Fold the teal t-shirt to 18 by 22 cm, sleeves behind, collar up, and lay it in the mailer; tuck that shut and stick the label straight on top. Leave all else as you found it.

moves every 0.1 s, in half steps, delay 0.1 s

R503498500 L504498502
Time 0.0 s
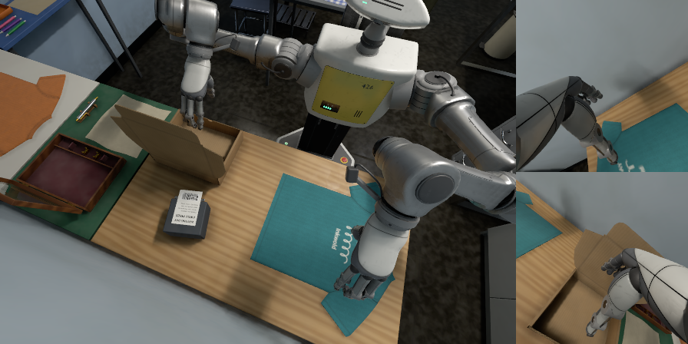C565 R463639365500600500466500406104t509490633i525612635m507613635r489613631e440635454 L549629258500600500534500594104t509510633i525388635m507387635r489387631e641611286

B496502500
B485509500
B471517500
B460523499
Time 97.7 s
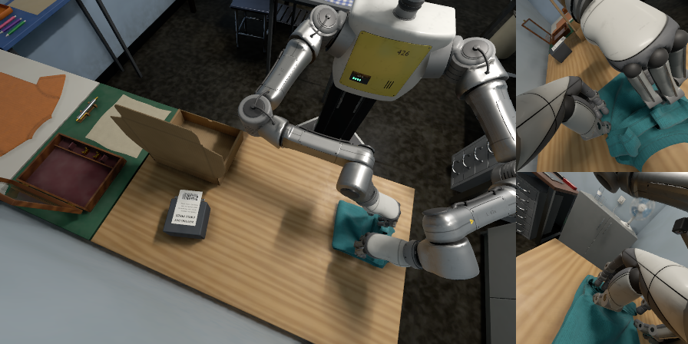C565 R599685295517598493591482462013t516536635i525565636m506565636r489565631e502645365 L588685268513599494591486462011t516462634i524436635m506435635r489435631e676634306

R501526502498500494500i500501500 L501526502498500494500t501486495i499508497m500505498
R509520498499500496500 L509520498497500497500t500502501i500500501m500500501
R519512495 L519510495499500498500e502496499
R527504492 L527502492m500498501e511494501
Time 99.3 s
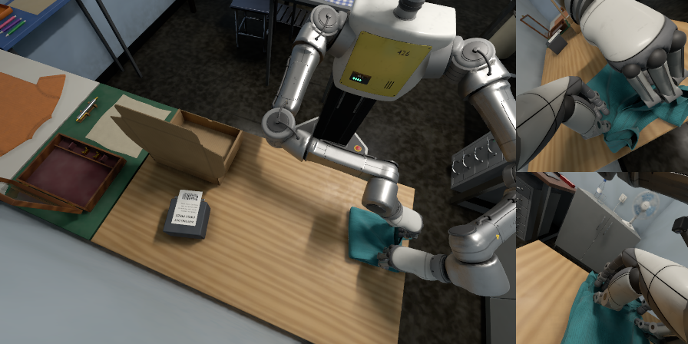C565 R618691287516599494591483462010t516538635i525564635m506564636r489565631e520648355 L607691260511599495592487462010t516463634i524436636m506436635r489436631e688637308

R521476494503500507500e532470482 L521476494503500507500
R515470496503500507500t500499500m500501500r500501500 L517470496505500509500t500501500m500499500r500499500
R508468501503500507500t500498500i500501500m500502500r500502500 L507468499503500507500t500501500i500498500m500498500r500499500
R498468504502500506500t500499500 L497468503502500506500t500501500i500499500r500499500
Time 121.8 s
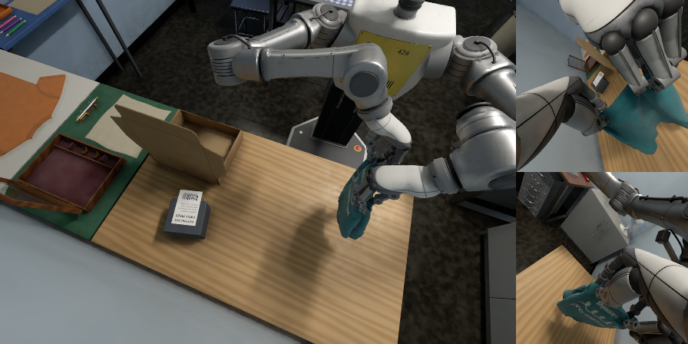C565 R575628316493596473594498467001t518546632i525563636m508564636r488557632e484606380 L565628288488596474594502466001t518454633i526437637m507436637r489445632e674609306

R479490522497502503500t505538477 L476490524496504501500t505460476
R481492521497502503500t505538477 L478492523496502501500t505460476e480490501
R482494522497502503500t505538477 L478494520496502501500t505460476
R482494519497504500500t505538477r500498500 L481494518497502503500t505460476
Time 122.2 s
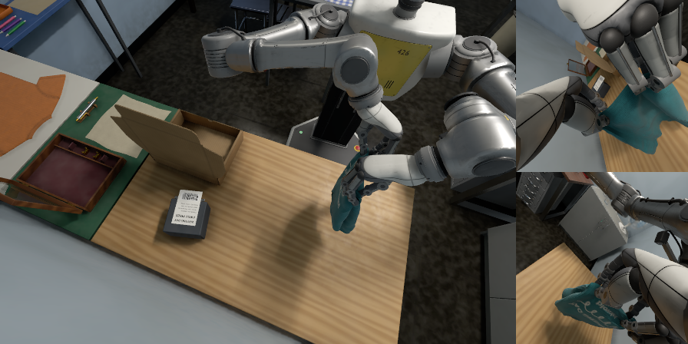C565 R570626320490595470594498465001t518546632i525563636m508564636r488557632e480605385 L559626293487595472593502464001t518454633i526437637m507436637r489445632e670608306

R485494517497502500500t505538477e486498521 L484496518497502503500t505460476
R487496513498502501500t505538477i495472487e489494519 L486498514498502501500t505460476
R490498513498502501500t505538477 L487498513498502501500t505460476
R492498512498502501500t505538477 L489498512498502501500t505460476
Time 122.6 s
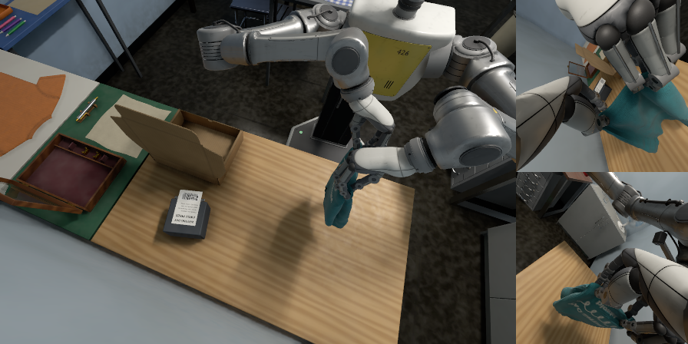C565 R566625323489594469593498463001t518546632i526563636m508564636r488556632e477604392 L555625296485594470592502462001t518454633i526437637m507436637r489445632e666607306

R495496509t505539477m498482492 L493496511t505460476
R496498508t505539476 L496498508t505460476
R498498507t505539476 L498498504498502501500t505460476
Rt505540476m498481491r500498499 L500498503t505460476
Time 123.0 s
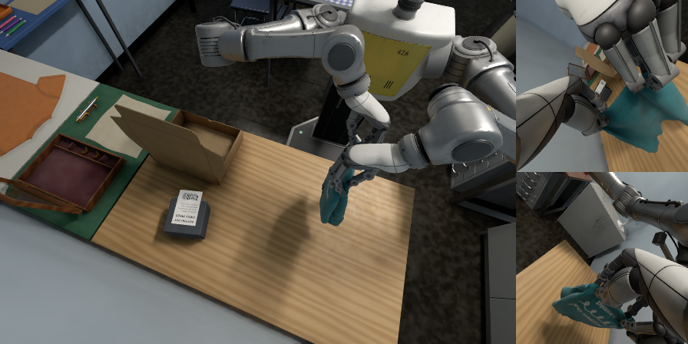C565 R564625325489594468593498462001t518546632i526562636m508564637r488556632e476604393 L553625298485594470592503461001t518454633i526437637m507436637r489445632e665607306

R501498502t505540476 Lt505460476
Rt505540476i494472486 Lt505460476
Rt506540476 Lt505460476
Rt505539476 Lt505460476
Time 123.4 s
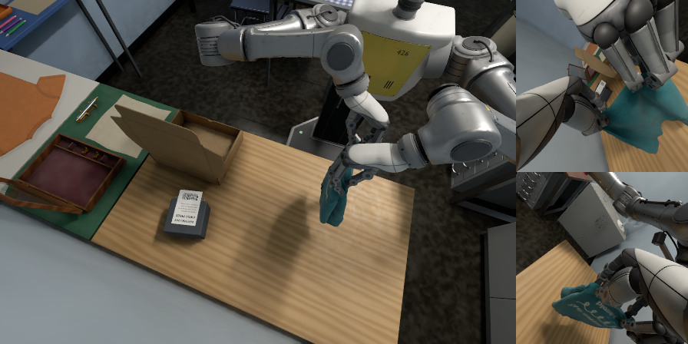C565 R564625325489594468593498462001t518546632i526563636m508564637r488555631e476604393 L553625298484594470592503461001t518454633i526437637m507436637r489445632e665607306

Rt505540476 Lt505460476
R504498502t505540476 L503498500t505460476
Rt505540476 Lt505460476
Rt505540476 Lt505460476
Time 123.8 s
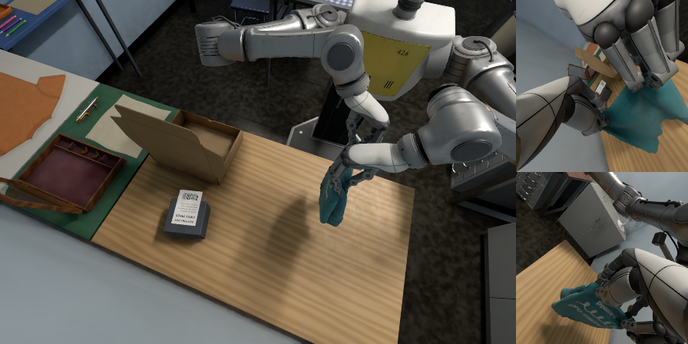C565 R564625325489594468593498462001t518547633i526563636m508564637r488555631e476604393 L553625298484594470592503461001t518454633i526437637m507436637r489445632e665607306

Rt505540476 Lt505460476
Rt505540476 Lt505460476
Rt506540475 Lt505460476
Rt506540475 Lt505460476 B499498500
Rt506540475 Lt505460476 B496491500
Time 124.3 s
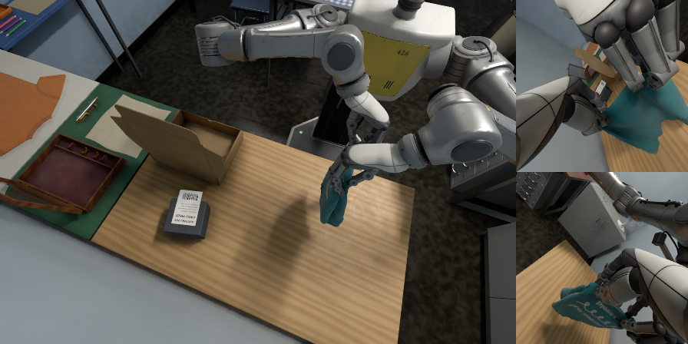C565 R564625325489594468593498462001t518547633i526563636m508564637r488555631e476604393 L553625298484594470592503461001t518454633i526437637m507436637r489445632e665607307

Rt506540475 Lt505460476 B492480500
R496496508497500500500t506540475 L496496508499500498500t505460476 B487468500
Rt506540475 Lt505460476 B482457499
R493498508t506540475 L493498508t505460476 B479449499
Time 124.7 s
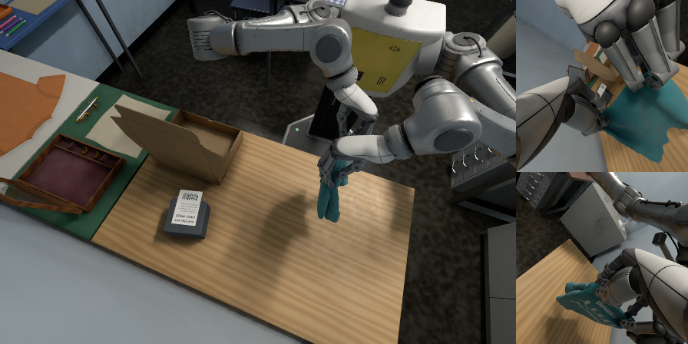C565 R557625332488594468593499462001t518547633i526563636m508564637r488555631e469604399 L546625305484594470592503461001t518454633i526437637m507436637r489445632e659607312

Rt506540475 Lt505460476 B477444499
Rt506540475 Lt505460476 B476443500
Rt506540475 Lt505460476 B476443500
Rt506540475 Lt505460476 B477446499
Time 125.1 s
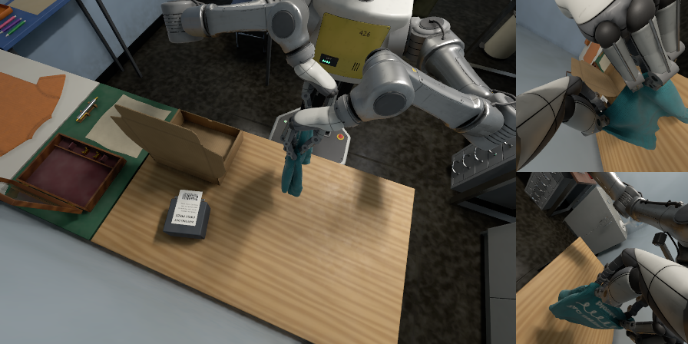C565 R536625350489594468593498462001t518547633i526563636m508564637r488555631e450604417 L525625323485594469592502461001t518454633i526437637m507436637r489445632e640607329

Rt506540475 Lt505460476 B480451499
Rt506540475 Lt505460476 B483459499
Rt506540475 Lt505460476 B487469499
Rt506540475 Lt505460476 B492481500
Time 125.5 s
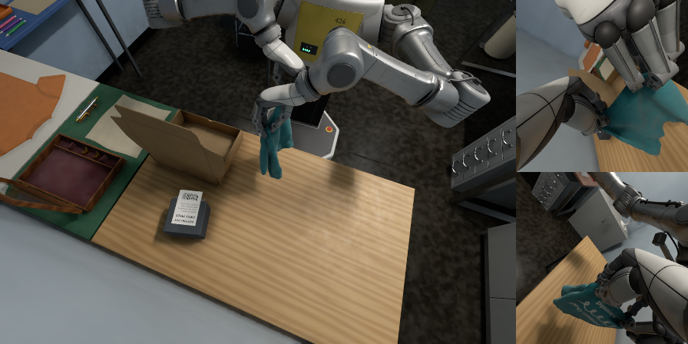C565 R520625366489594467592498462001t518547633i526563636m508564637r488555631e433604432 L508625339485594469592502460001t518454633i526437637m507436637r489445632e622607345

Rt506540475 Lt505460476 B497492500
Rt506540475 Lt505460476 B500493500
Rt506540475 Lt505460476 B500485500
Rt506540475 Lt505460476 B500473500
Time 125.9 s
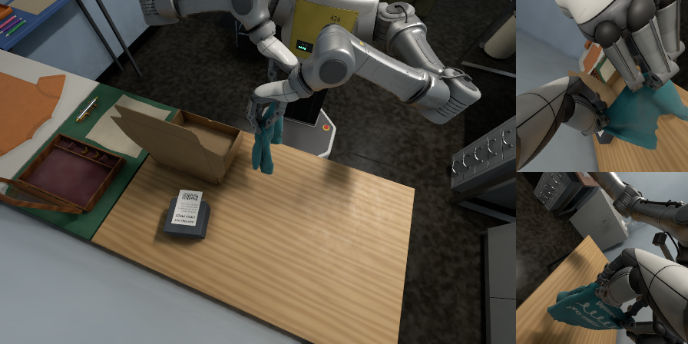C565 R517625367488594468592499462001t518547633i526563636m508564637r488555631e429604436 L506625340484594470592503460001t518454633i526437637m507436637r489445632e618607349

Rt506540475 Lt505460476 B500462499
Rt506540475 Lt505460476 B500452499
Rt506540475 Lt505460476 B500445499
Rt506540475 Lt505460476 B500440500
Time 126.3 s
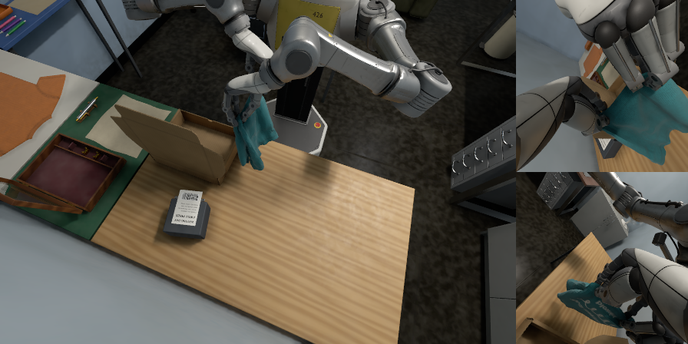C565 R496625375488594468592498462001t518547633i526563636m508564637r488555631e408604445 L485625349484594470592502460001t518454633i526437637m507436637r489445632e597607356

Rt506540475 Lt505460476 B500436499
Rt506540475 Lt505460476 B500433499
Rt506540475 Lt505460476 B500432499
Rt506540475 Lt505460476 B500435499
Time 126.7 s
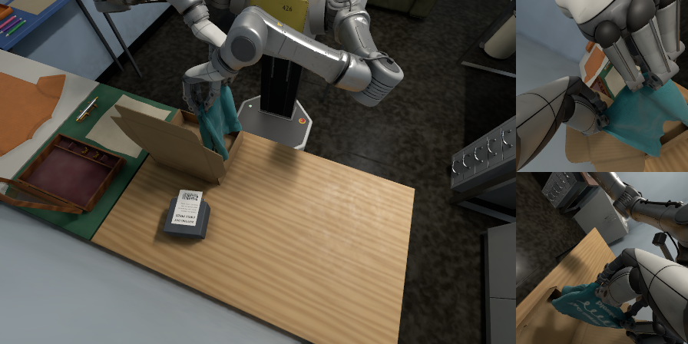C565 R473625384488594468592498461001t518547633i526563636m508564637r488555631e388604452 L461625357484594470592502460001t518454633i526437637m507436637r489445632e577607363

Rt506540475 Lt505460476 B500438499
Rt506540475 Lt505460476 B500444499
Rt506540475 Lt505460476 B500451499
Rt506540475 Lt505460476 B500459499
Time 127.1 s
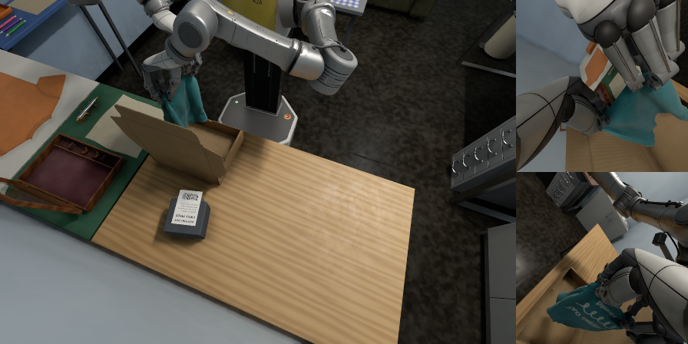C565 R448625394489594468592498461001t518547633i526563636m508564637r488555631e363604462 L436625367484594470591502460001t518454633i526437637m507436637r489445632e551607373

Rt506540475 Lt505460476 B500469500
Rt506540475 Lt505460476 B500479500
Rt506540475 Lt505460476 B500491500
Rt506540475 Lt505460476
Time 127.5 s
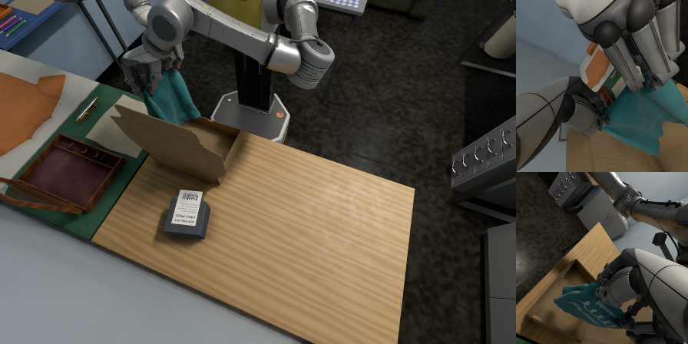C565 R436625398489594468592498461001t518547633i526563636m508564637r488555631e350604467 L425625371484594470591502460001t518454633i526437637m507436637r489445632e538607378

Rt506540475 Lt505460476
Rt506540475 Lt505460476
Rt506540475 Lt505460476
Rt506540475 Lt505460476
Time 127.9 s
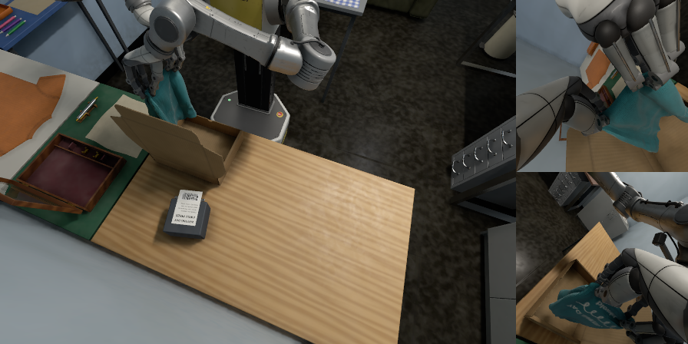C565 R437625397488594468592498461001t518547633i526563636m508564637r488555631e349604467 L426625371484594470591502460001t518454633i526437637m507436637r489445632e537607378

Rt506540475 Lt505460476
Rt506540475 Lt505460476
Rt506540475 Lt505460476
Rt506540475 Lt505460476
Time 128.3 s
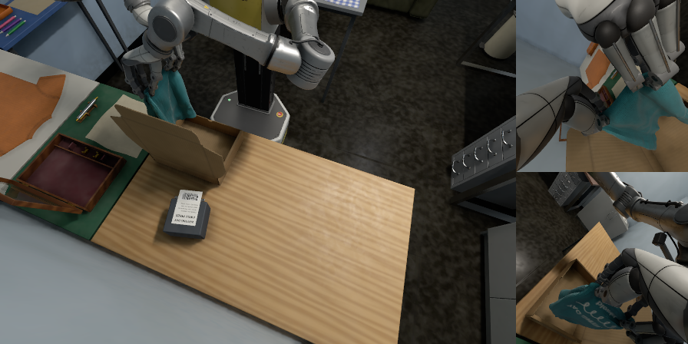C565 R437625398488594468592498461001t518547633i526563636m508564637r488555631e349604467 L425625371484594470591502460001t518454633i526437637m507436637r489445632e537607378

Rt506540475 Lt505460476
Rt506540475 Lt505460476
Rt506540475 Lt505460476
Rt506540475 Lt505460476
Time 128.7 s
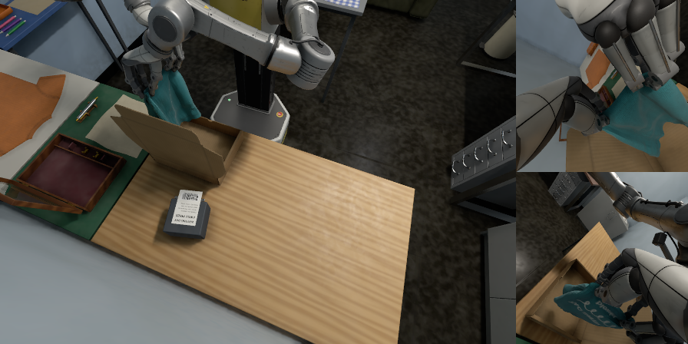C565 R437625398488594468592498461001t518547633i526563636m508564637r488555631e349604467 L425625371484594470591502460001t518454633i526437637m507436637r489445632e537607378

Rt506540475 Lt505460476
Rt506540475 Lt505460476
Rt506540475 Lt505460476
Rt506540475 Lt505460476
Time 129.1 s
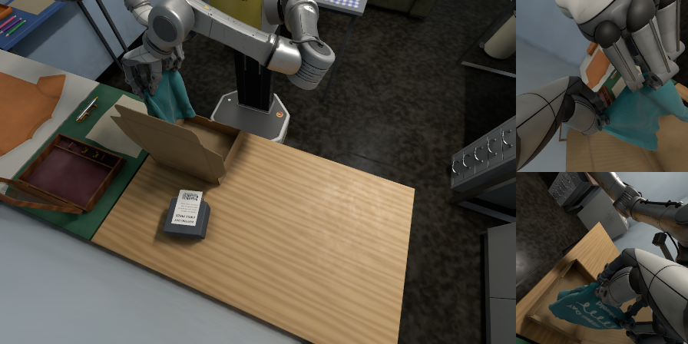C565 R437625398488594468592498461001t518547633i526563636m508564637r488555631e349604467 L425625371484594470591502460001t518454633i526437637m507436637r489445632e537607378

Rt506540475 Lt505460476
Rt506540475 Lt505460476
Rt506540475 Lt505460476
Rt506540475 Lt505460476
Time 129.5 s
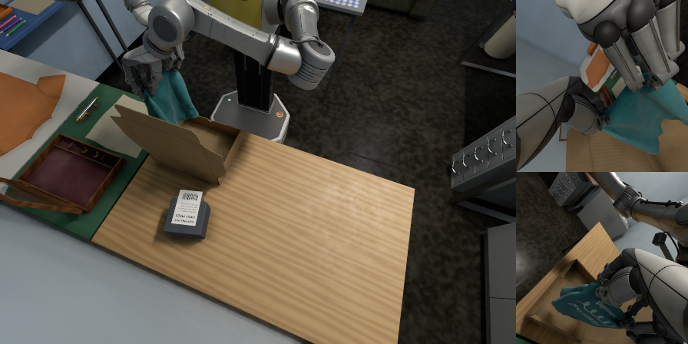C565 R437625398488594468592498461001t518547633i526563636m508564637r488555631e349604467 L425625371484594470591502460001t518454633i526437637m507436637r489445632e537607378

Rt506540475 Lt505460476
Rt506540475 Lt505460476
Rt506540475 Lt505460476
Rt506540475 Lt505460476
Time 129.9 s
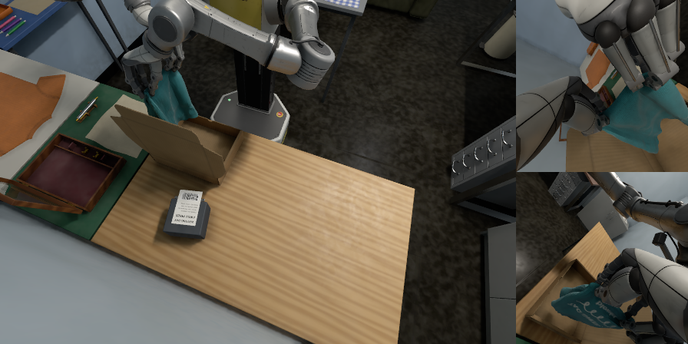C565 R437625398488594468592498461001t518547633i526563636m508564637r488555631e349604467 L425625371484594470591502460001t518454633i526437637m507436637r489445632e537607378

Rt506540475 Lt505460476
Rt506540475 Lt505460476
Rt506540475 Lt505460476
Rt506540475 Lt505460476
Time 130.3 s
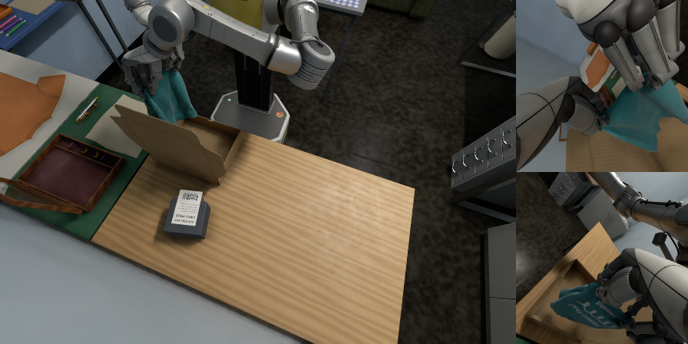C565 R437625398488594468592498461001t518547633i526563636m508564637r488555631e349604467 L425625371484594470591502460001t518454633i526437637m507436637r489445632e537607378

Rt506540475 Lt505460476
Rt506540475 Lt505460476
Rt506540475 Lt505460476
Rt506540475 Lt505460476
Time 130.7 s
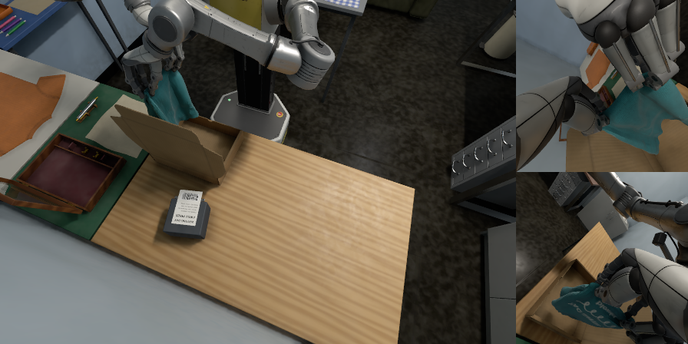C565 R437625398488594468592498461001t518547633i526563636m508564637r488555631e349604467 L425625371484594470591502460001t518454633i526437637m507436637r489445632e537607378

Rt506540475 Lt505460476
Rt506540475 Lt505460476
Rt506540475 Lt505460476
R500498503t506540475 L500498503t505460476
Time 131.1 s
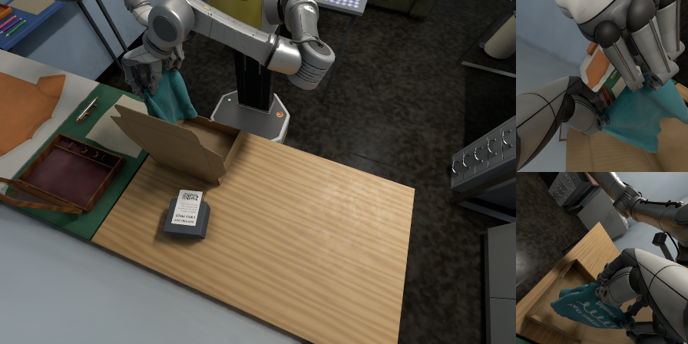C565 R437625398488594468592498461001t518547633i526563636m508564637r488555631e349604467 L425625371484594470591502460001t518454633i526437637m507436637r489445632e537607378

R496498501t506540475 L497498503t505460476
R491498502t506540475 L491498502t505460476
R486498501t506540475 L486500501t505460476
R478498502t506540475 L480500501t505460476
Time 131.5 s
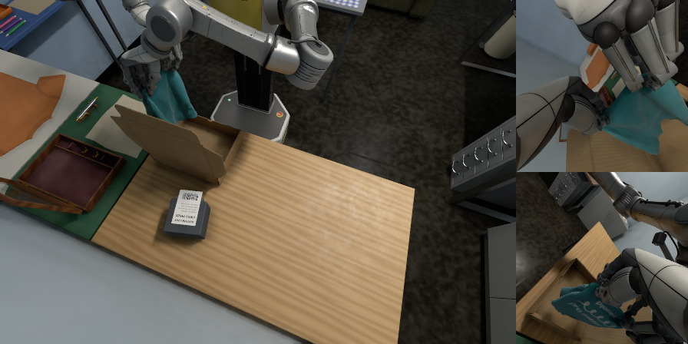C565 R435625398488594468592498461001t518547633i526563636m508564637r488555631e349604468 L424625371484594470591502460001t518454633i526437637m507436637r489445632e536607378

R476498502t506540475 L476500502t505460476
R471498503t506540475 L471502503t505460476
R468500502500498500500t506540475 L468504502498498501500t505460476
R466500502t506540475 L468504502t505460476
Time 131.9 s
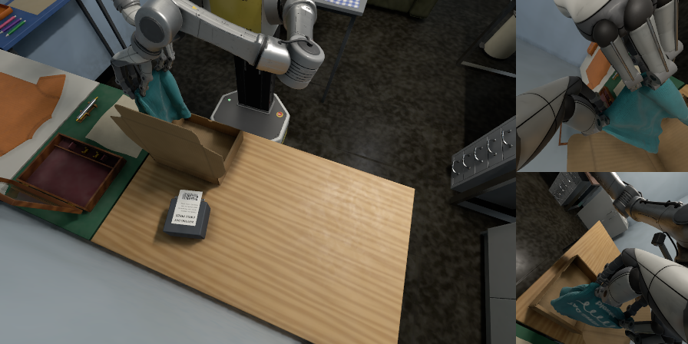C565 R429625398489594468592498461001t518547633i526563636m508564637r488555631e346605472 L418626371484594470591502460001t518454633i526437637m507436637r489445632e531607378

R467498504t506540475 L468502502t505460476
R468498505t506540475 L467502504t505460476
R468498505t506540475 L468504505500498500500t505460476
R470500504t506540475 L471506505t505460476
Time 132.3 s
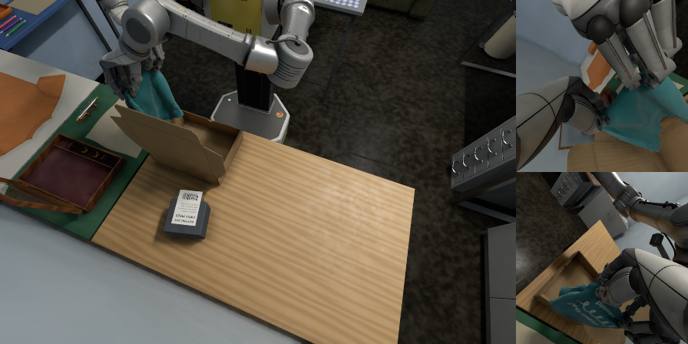C565 R421625398489594468593498462001t518547633i526563636m508564637r488555631e343606478 L410627371485594469592502460001t518454633i526437637m507436637r489445632e524607379

R468500505t506540475 L471506505t505460476
R468500505t506540475 L468506505498500501500t505460476
R465500508t506540475 L465506508t505460476
R463504509t506540475 L463508509t505460476
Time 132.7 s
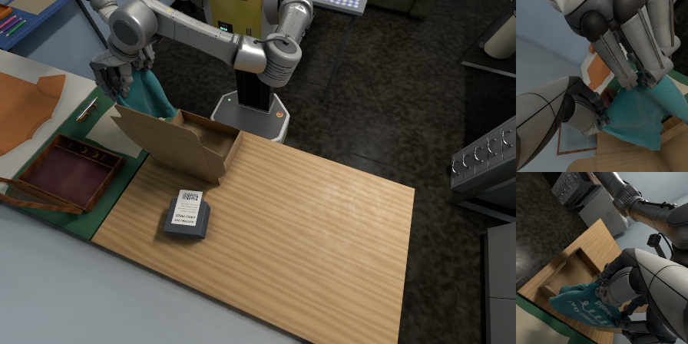C565 R412626399489594467593498462001t518547633i526563636m508564637r488555631e341607485 L401629372485594469592502461001t518454633i526437637m507436637r489445632e515607381

R462504510t506540475m497480490 L462508510t505460476
R463506509t506540475 L463508509t505460476
R466508509t506540475 L466510509t505460476
R473510508t506540475 L472514507t505460476e468502511
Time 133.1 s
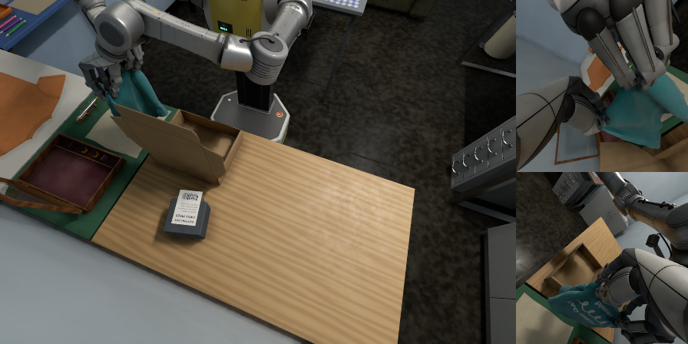C565 R405628400489594467593498462000t518547633i526563636m504563637r488554631e339608490 L394631374485594469592502461001t518454633i526437637m507436637r489445632e508608383

R482510507t506540475e495504517 L481516505t505460476
R491516505t506540475e498504510 L491518505t505460476
R500524503t506540475e498508504 L500524503t505460476
R501532502t506540475e498514501 L503534500t505460476
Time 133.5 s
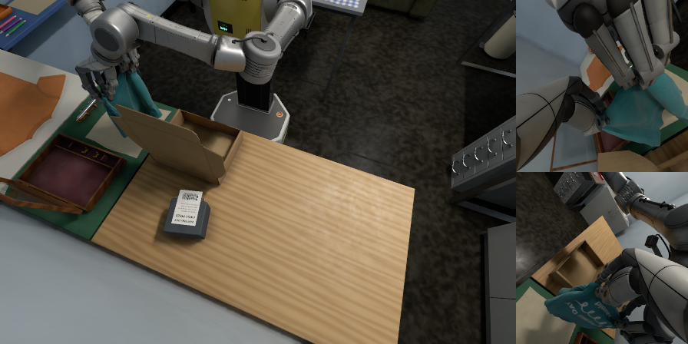C565 R401631401489594468593498462000t518547633i526563636m504563637r488554631e338609495 L390635375485594469592502461001t518454633i526437637m507436637r489445632e504608384

R501536502t506540475e498516501 L503538500t505460476
R504532502t506540475 L504532502t505460476
R507520502t506540475 L506520501t505460476
R514508499t506540475 L513510497t505460476
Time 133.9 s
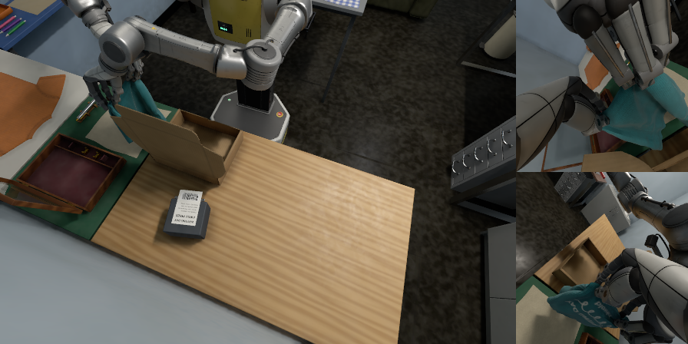C565 R401639401489594468592498462000t518547633i526563636m504563637r488554631e337612496 L390643375485594469592502461001t518454633i526437637m507436637r489445632e505613383

R522502492t506540475 L523504494t505460476
R532500489t506540475 L534502488t505460476
R540500486t506540476 L542500485t505460476
R543500486t506540476 L543500483t505460476
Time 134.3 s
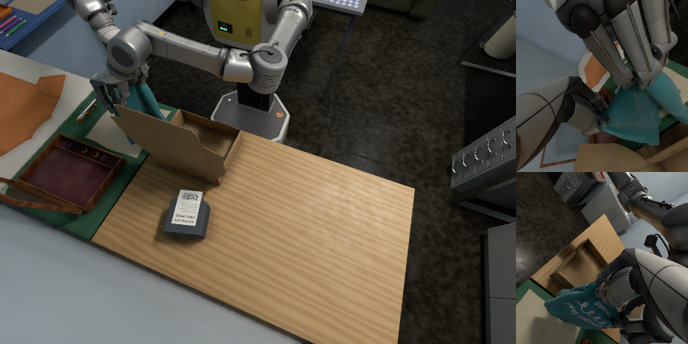C565 R407640399489594468592498462000t518547633i526563636m504563637r488554631e338613490 L396644372485594469592502461001t518454633i526437637m507436637r489445632e511615381

R544500485t506540475 L543500486t505460476
R541500487t506540475 L540502486t505460476
R537502488t506540475 L536504487t505460476
R534506491t506540475 L532506489t505460476
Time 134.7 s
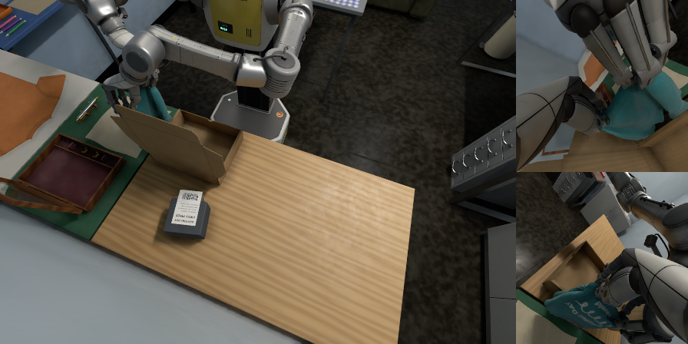C565 R415641395489594468592498462000t518547633i526563636m504563637r488554631e341615482 L404645369485594469592502461001t518454633i526437637m507436637r489445632e519617379

R531512491t506540475 L532510489t505460476
R529516492t506540475 L528516490t505460476
R527518492500498500500t506540475 L525518490t505460476
R522516492t506540475 L522518492t505460476
